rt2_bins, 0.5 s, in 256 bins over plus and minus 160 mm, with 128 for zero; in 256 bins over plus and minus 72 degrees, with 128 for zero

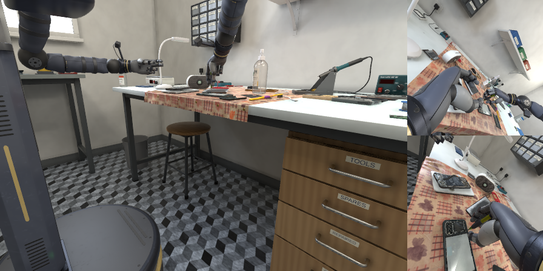R 601 -22 816, 7 15 -99, 48 86 16, 23, tips 15 27 124, 24 66 126, 6 66 126, -10 40 66, -21 39 59. L 470 230 905, 29 -96 0, -96 -29 0, 35, tips 15 -22 124, 24 -72 125, 6 -72 125, -10 -40 66, -22 -39 59. Base. Camera -69 -724 856, 63 72 -29, 75 -66 0

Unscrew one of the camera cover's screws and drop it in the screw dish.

0 127 128 128 128 128 105 193 128 128 128 128 128 128 128 128 128 128 128 128 128 128 128 128 128 128 128 128 128 163 128 128 128 128 128 128 128 128 128 128 128 128 128 128 128 128 128 128
